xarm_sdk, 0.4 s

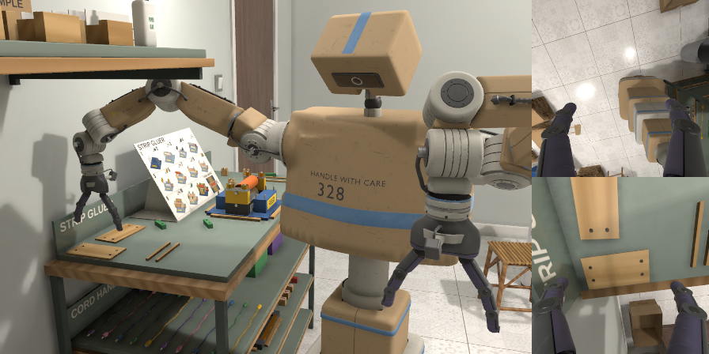R 186 -741 904, 0 0 -100, -4 100 0, 126, tips 0 -82 141, 0 81 143. L 391 219 995, 0 0 -100, 0 -100 0, 126, tips 0 75 146, 0 -74 147. Base. Camera 1057 307 1354, -84 -48 -24, -49 87 -1
right.set_servo_cartesian([186.0, -740.8, 904.3, 179.8, -0.1, -177.9])
right.set_gripper_position(850)
right.move_thumb(0.0, -82.3, 141.4)
right.move_index(0.0, 81.1, 142.6)
left.set_servo_cartesian([391.3, 219.3, 995.0, -180.0, 0.1, 0.0])
left.set_gripper_position(850)
left.move_thumb(0.0, 74.6, 146.0)
left.move_index(0.0, -74.0, 146.6)
base.move(0.0, 0.0, 0.0)

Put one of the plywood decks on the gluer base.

right.set_servo_cartesian([195.7, -748.9, 895.2, 180.0, 0.2, -167.9])
right.move_thumb(0.0, -86.6, 138.6)
right.move_index(0.0, 85.7, 139.6)
left.set_servo_cartesian([391.2, 219.3, 994.9, -180.0, 0.1, 0.0])
